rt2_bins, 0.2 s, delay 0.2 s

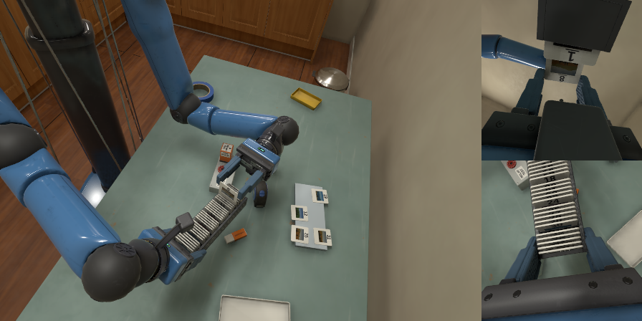R 590 170 169, -30 53 -79, 87 49 0, 62. L 519 296 239, 50 -87 1, 87 50 1, 49. Base. Camera 822 127 773, -53 31 -79, 38 92 11

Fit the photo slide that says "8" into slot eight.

0 128 128 128 128 128 128 115 128 128 122 128 128 128 137 128 128 128
